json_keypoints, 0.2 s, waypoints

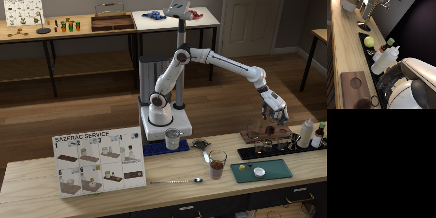R 438 579 129, 1 0 -100, 71 70 0, 62, tips 21 25 176, 34 108 178, 9 108 178, -14 57 94, -30 55 85. Base. Camera 1838 -347 1305, -80 17 -58, 20 98 0
{"arm": {"points": [437.2, 579.6, 248.8, 409.2, 550.2, 128.7, 467.6, 607.8, 129.0], "thumb": [21.3, 24.7, 176.3], "index": [33.6, 107.7, 178.1], "middle": [9.2, 108.3, 177.8], "ring": [-14.0, 57.0, 93.7], "little": [-30.2, 55.3, 84.8]}, "base": [0.0, 0.0, 0.000]}

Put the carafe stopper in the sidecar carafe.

{"arm": {"points": [466.3, 551.7, 270.9, 438.3, 520.6, 151.2, 493.6, 581.1, 150.7], "thumb": [21.2, 24.8, 176.3], "middle": [9.2, 108.2, 177.8], "ring": [-14.0, 57.0, 93.9], "little": [-29.8, 55.4, 84.7]}, "base": [0.2, -0.1, 0.000]}
